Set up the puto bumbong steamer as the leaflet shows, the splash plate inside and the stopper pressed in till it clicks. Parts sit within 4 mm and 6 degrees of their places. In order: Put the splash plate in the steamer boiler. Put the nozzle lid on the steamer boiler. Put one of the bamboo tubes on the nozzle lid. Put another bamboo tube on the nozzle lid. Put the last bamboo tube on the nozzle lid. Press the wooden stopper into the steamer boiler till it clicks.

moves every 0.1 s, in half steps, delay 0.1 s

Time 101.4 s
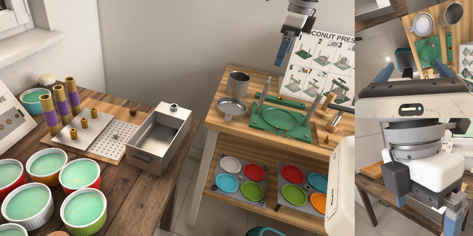C538 R584572419501600499550500587110e633466354

hold
B502500503
B508500512
B516500526
B524501542
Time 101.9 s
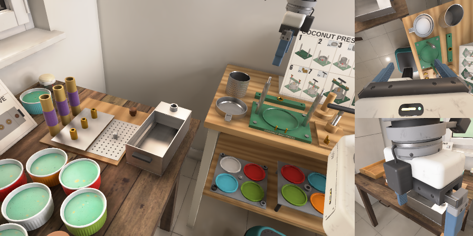C538 R581571419500600499549500587110e631466355

R497500499 B532501556
R497500499 B539502569
B544503580
B547503592
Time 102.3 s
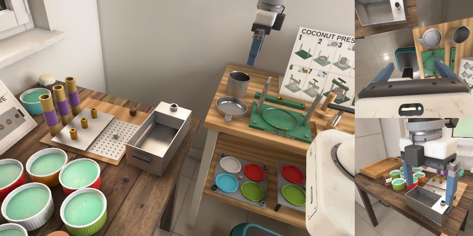C538 R563571417501600499540500591110e618466358

B550506600
R497500497 B550507603
B547507603
B547510595
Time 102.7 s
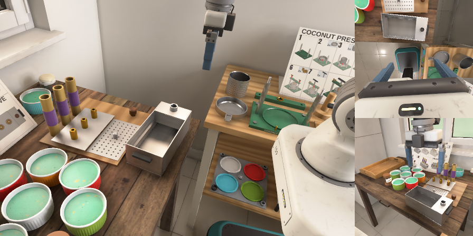C538 R528572406501600500521500598110e596466360

B545514576
B538510561
B530510548
R509496507 B524514524
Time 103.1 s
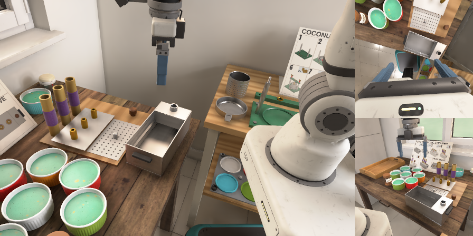C538 R495572382501600500493500600110e574466357

B517516512
R501500504 B510515506
hold
hold
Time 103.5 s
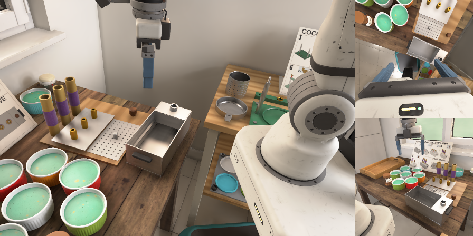C538 R489572378501600500489500599110e567466355

hold
hold
hold
hold
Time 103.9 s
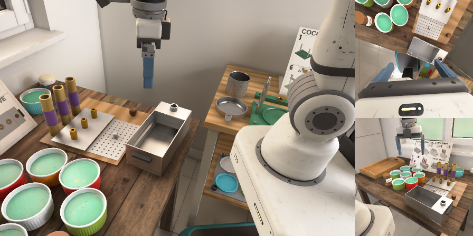C538 R489571378501600500489500599110e567466355

hold
R499504503500500500460 B500500500
R489522510500502500460
R479542520500506500460
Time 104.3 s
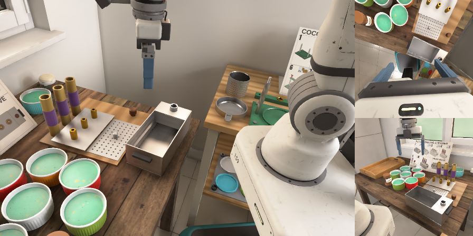C538 R489572379501600500489500599110e567466355

R464566531500510500500
R456582538500514500460
R457588540500518500460
R455588541501518502460
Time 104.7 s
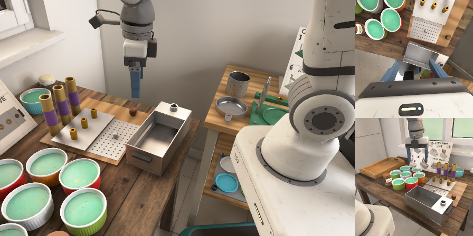C538 R481587386501600499497501600078e553469360

R453588542501516502460
R455588541501516502468
R457590540501516502500
R456590538501516502500
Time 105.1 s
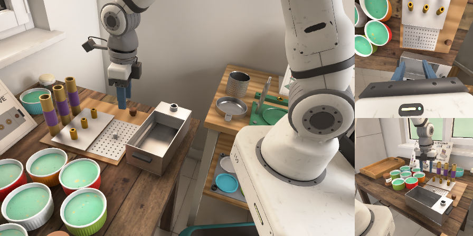C538 R471607394501600499510501600042e533478369

R458590538501518502500
R461590535501518502500
R471578527501516502500
R481560517503514501500
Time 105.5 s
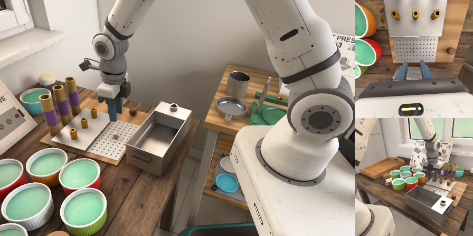C538 R463627402500600499522501597032e517492378

R491534510
R499512503500504500500
R500502500
hold
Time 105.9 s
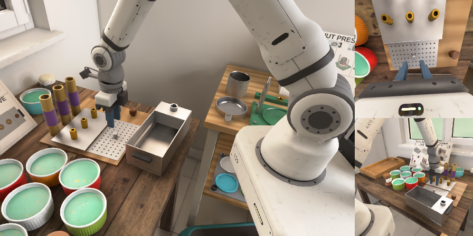C538 R461633404500600500528500596032e511498381

hold
hold
hold
R502520499
R502544499
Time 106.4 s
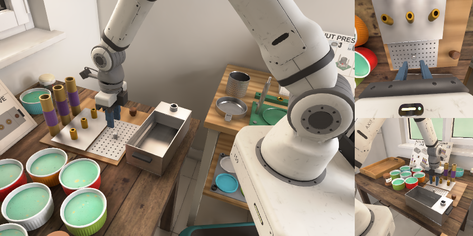C538 R461633403500600500528500596032e511498381

R500558500500502500500
R498560501
R500550500
R500534500
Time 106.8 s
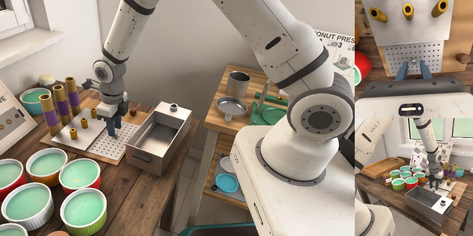C538 R461643403500600500529500596032e506505383

R500516500
hold
hold
hold
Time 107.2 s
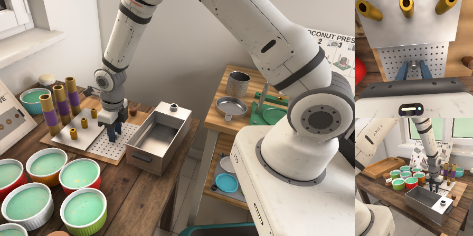C538 R461649403500600500529500596032e503509384

R502500499500500500468
hold
hold
hold
hold
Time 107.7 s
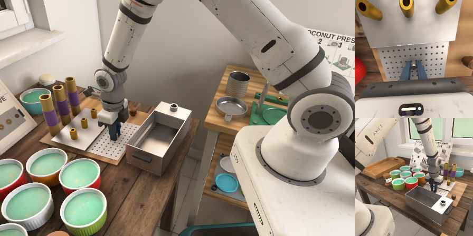C538 R461649403500600500529500596016e503508384

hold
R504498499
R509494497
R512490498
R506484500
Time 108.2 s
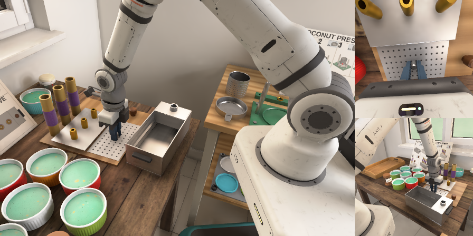C538 R462649403500600500529500596015e504508384

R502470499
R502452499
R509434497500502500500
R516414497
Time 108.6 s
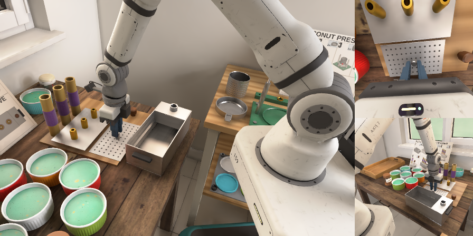C538 R463644403500600500529500596017e507503383

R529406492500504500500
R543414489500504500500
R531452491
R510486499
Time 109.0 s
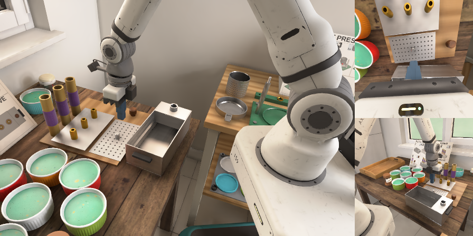C538 R468626402499600500531500595000e520489378

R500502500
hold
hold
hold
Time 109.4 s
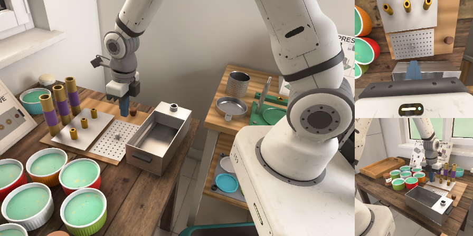C538 R470622401500600500531500595000e522488377

R484524503500500500532
R471546508500498500500
R465558508500496500500
R470554506500496500500
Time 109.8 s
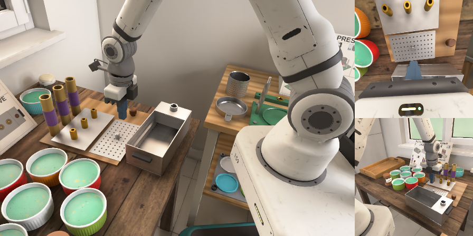C538 R469625401500600500531500595000e517492379

R484534503
R494512502500498500500
hold
R500500500
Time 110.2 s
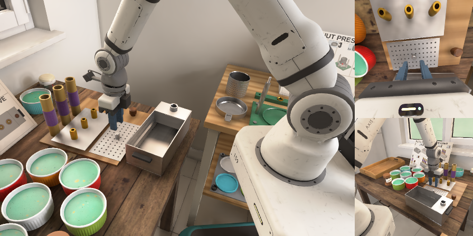C538 R463635403500600500529500596032e511498381

hold
hold
hold
R501518502
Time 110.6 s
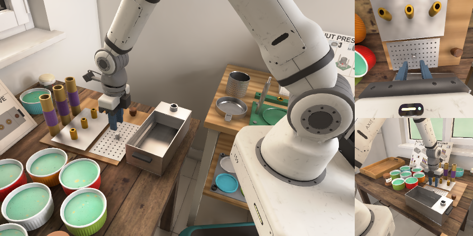C538 R463635403500600500528500596032e511498381

R497538503
R496552501
R498554501
R500544500
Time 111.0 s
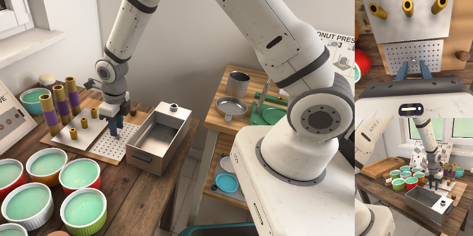C538 R463644403500600500529500596032e507503383

R500530500
R500516500
hold
hold
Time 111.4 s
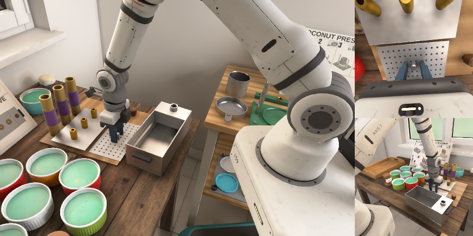C538 R463649403500600500529500596032e504508384

hold
R500500500500500500468
hold
hold
hold
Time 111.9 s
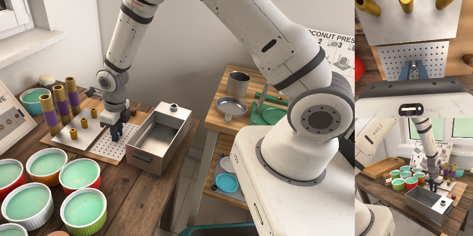C538 R463649403500600500529500596021e504508384

hold
hold
R502484499
R502458499
R506428498
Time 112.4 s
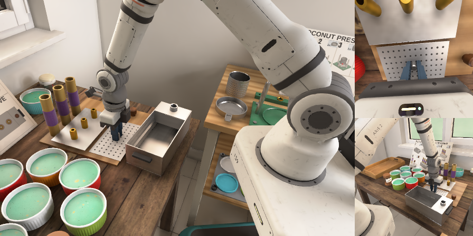C538 R463648403500600500529500596015e504507384

R513406495500502500500
R527398493500504500500
R545402489500506500500
R564420484500506500500
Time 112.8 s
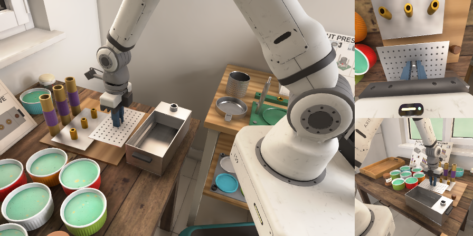C538 R466630402500600500530500595015e515494380

R584446480500506500500
R598470477499506498500
R603490475499506498500
R590508478
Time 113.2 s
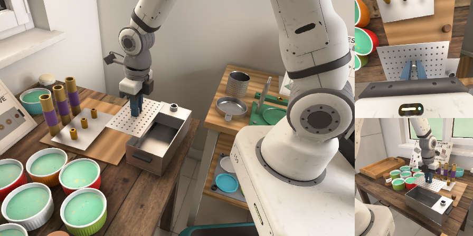C538 R483617398500600500534500594015e531481375

R564526482500502500500
R537528491499502498500
R516516497
hold
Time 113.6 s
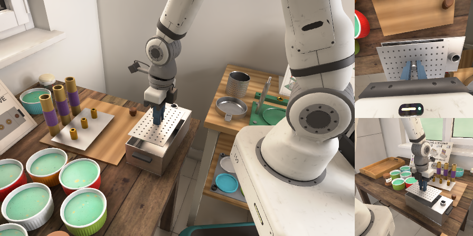C538 R497621394500600500536500593015e535479374

hold
hold
R500500500
hold
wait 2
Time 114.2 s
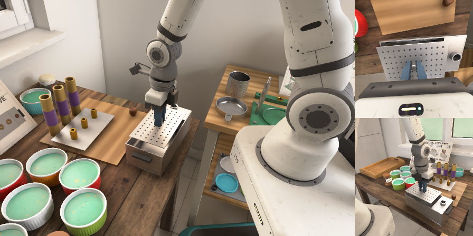C538 R498622394500600500536500593015e534479375

R496516501500502500500
R494534500
R494542500
R496540501
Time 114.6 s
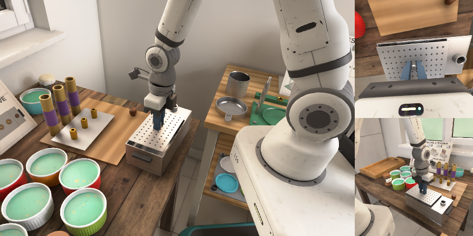C538 R497627394501600500537500593015e531481376

R500540500
R500542500
R500538500
R500532500
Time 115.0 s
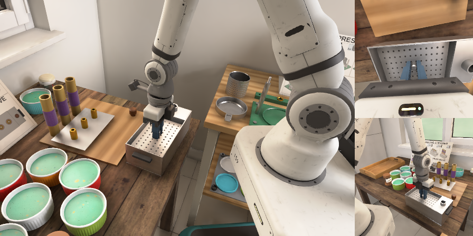C538 R497636394500600500537500593015e523487380

R500518500
hold
hold
R500498500
hold
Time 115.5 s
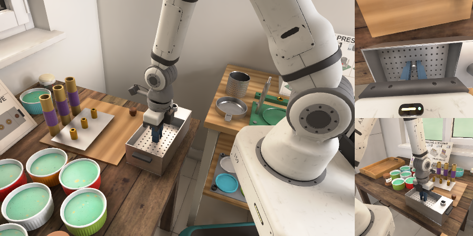C538 R497639394500600500537500593015e520491382

hold
hold
R500500500500500500522
hold
hold
